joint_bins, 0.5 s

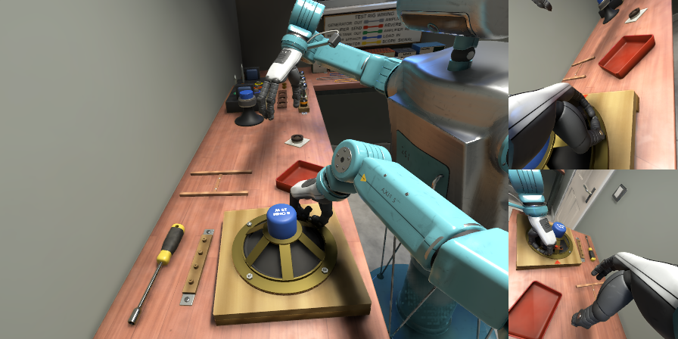R joints 123 50 -71 123 94 -83 43, 459 -136 1063, 0 0 -100, 83 56 0, 81, tips 15 -1 124, 21 94 126, 4 95 126. L joints 105 48 -90 132 67 -60 40, 449 82 876, 0 0 -100, -65 76 0, 0, tips 18 -36 106, 19 -57 108, 6 -44 75. Torso joints 176. Base. Camera 575 529 1310, -3 -85 -53, -99 10 -10

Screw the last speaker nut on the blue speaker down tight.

128 128 128 128 128 128 128 215 128 128 128 128 128 128 128 128 128 128 128 128 128 128 128 128 0 125 127 128 130 129 128 128 128 128 128 128 128 128
